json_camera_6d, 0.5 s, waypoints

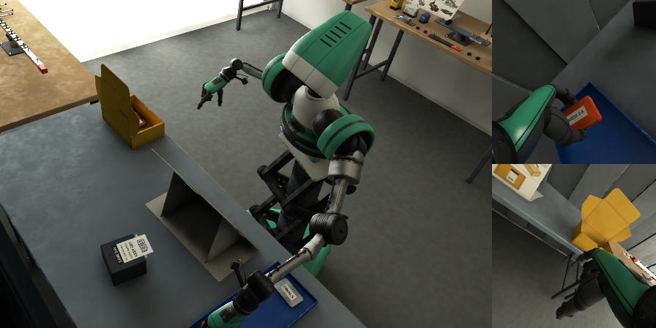R -167 -267 1938, -27 76 59, -76 21 -62, 72, tips 15 -12 123, 15 105 123, 6 43 74, -10 41 66, -21 39 59. L -82 479 1207, -13 72 68, 85 -28 45, 51, tips 16 -12 125, 23 -78 125, 6 -78 125, -10 -42 56, -22 -42 51. Base. Camera 2059, 12 -71 -70
{"right": {"position": [-0.167, -0.267, 1.938], "rotation": [0.594, 0.613, -0.521, -0.756, 0.206, -0.621], "gripper": 0.072, "thumb": [0.015, -0.012, 0.123], "index": [0.015, 0.105, 0.123], "middle": [0.006, 0.043, 0.074], "ring": [-0.010, 0.041, 0.066], "little": [-0.021, 0.039, 0.059]}, "left": {"position": [-0.082, 0.479, 1.207], "rotation": [-0.515, -0.637, 0.574, 0.847, -0.276, 0.453], "gripper": 0.051, "thumb": [0.016, -0.012, 0.125], "index": [0.023, -0.078, 0.125], "middle": [0.006, -0.078, 0.125], "ring": [-0.010, -0.042, 0.056], "little": [-0.022, -0.042, 0.051]}, "base": [0.000, 0.000, 0.000]}

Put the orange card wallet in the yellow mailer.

{"right": {"position": [-0.167, -0.267, 1.938], "rotation": [0.594, 0.613, -0.521, -0.756, 0.205, -0.621], "gripper": 0.072, "thumb": [0.015, -0.012, 0.123], "index": [0.015, 0.105, 0.123], "middle": [0.006, 0.043, 0.074], "ring": [-0.010, 0.041, 0.066], "little": [-0.021, 0.039, 0.060]}, "left": {"position": [-0.007, 0.400, 1.235], "rotation": [-0.220, -0.695, 0.684, 0.967, -0.063, 0.246], "gripper": 0.037, "thumb": [0.019, -0.056, 0.112], "index": [0.022, -0.054, 0.120], "middle": [0.005, -0.056, 0.119], "ring": [-0.011, -0.041, 0.057], "little": [-0.022, -0.042, 0.051]}, "base": [0.000, 0.000, 0.000]}
